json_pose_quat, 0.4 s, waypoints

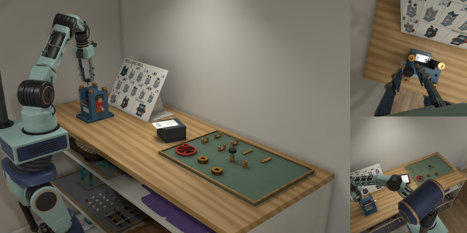R 492 466 218, 10 6 -99, 51 -86 0, 43. Base. Camera -519 -1542 830, 59 72 -36, 77 -63 -1
{"arm": {"position": [0.492, 0.466, 0.218], "rotation": [0.018, -0.963, -0.264, -0.056], "gripper": 0.043}, "base": [0.000, 0.000, 0.000]}

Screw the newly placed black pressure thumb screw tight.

{"arm": {"position": [0.491, 0.466, 0.217], "rotation": [0.004, -0.964, -0.264, 0.002]}}
